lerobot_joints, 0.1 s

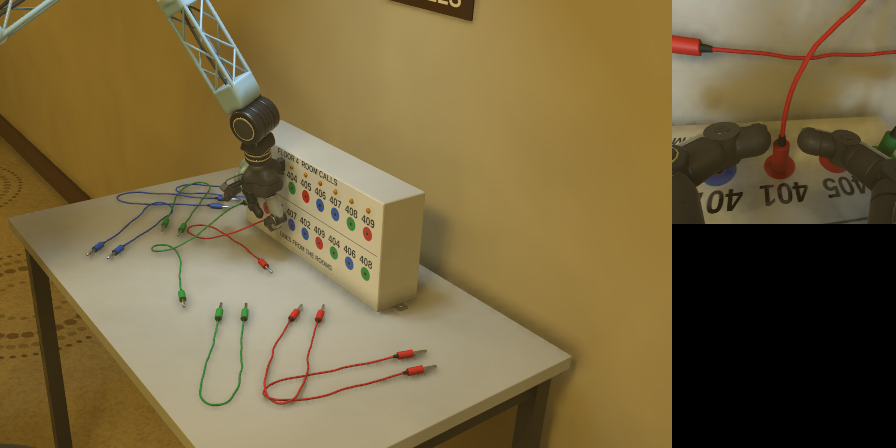R joints -16 54 -24 103 -114 -34 23, 754 24 71, 15 20 -97, -19 97 17, 21, tips 0 -23 158, 30 122 160, 0 21 160, -30 123 159. Torso joints 663. Base. Camera 137 -1589 888, 40 81 -43, 90 -43 3
{"j1.pos": -15.6, "j2.pos": 53.9, "j3.pos": -24.2, "j4.pos": 103.4, "j5.pos": -114.1, "j6.pos": -33.8, "j7.pos": 22.8, "grip.pos": 14, "thumb_x.pos": 0.0, "thumb_y.pos": -22.8, "thumb_z.pos": 157.7, "index_x.pos": 30.3, "index_y.pos": 121.8, "index_z.pos": 159.6, "middle_x.pos": 0.0, "middle_y.pos": 21.1, "middle_z.pos": 159.6, "ring_x.pos": -30.3, "ring_y.pos": 122.9, "ring_z.pos": 158.6, "t1.pos": 663.3, "forward.pos": 0.0, "left.pos": 0.0, "turn_left.pos": 0.0}

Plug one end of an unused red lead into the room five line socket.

{"j1.pos": -15.6, "j2.pos": 53.9, "j3.pos": -24.2, "j4.pos": 103.4, "j5.pos": -114.1, "j6.pos": -33.8, "j7.pos": 22.8, "grip.pos": 13, "thumb_x.pos": 0.0, "thumb_y.pos": -23.7, "thumb_z.pos": 157.7, "index_x.pos": 30.3, "index_y.pos": 125.7, "index_z.pos": 156.5, "middle_x.pos": 0.0, "middle_y.pos": 20.6, "middle_z.pos": 159.5, "ring_x.pos": -30.3, "ring_y.pos": 125.4, "ring_z.pos": 156.2, "t1.pos": 663.3, "forward.pos": 0.1, "left.pos": 0.0, "turn_left.pos": 0.0}
